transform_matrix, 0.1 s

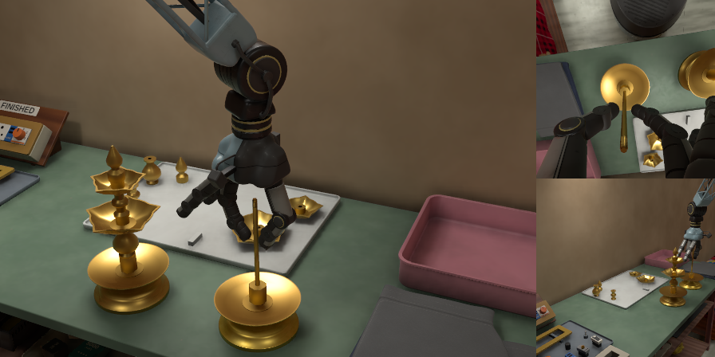R 616 4 191, 0 1 -100, -26 97 1, 19, tips 0 -23 175, 30 125 157, 0 20 178, -30 122 159. Base. Camera 47 -746 780, 55 69 -46, 78 -63 -2
matrix: -0.966 -0.260 -0.002 0.616 -0.260 0.966 0.006 0.004 0.000 0.006 -1.000 0.191; gripper: 0.019; thumb: 0.000 -0.023 0.175; index: 0.030 0.125 0.157; middle: 0.000 0.020 0.178; ring: -0.030 0.122 0.159
base: 0.000 0.000 0.000

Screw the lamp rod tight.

matrix: -0.969 -0.249 -0.002 0.616 -0.249 0.969 0.006 0.003 0.000 0.007 -1.000 0.191; gripper: 0.013; thumb: 0.000 -0.020 0.176; index: 0.030 0.124 0.157; middle: 0.000 0.015 0.178; ring: -0.030 0.126 0.156
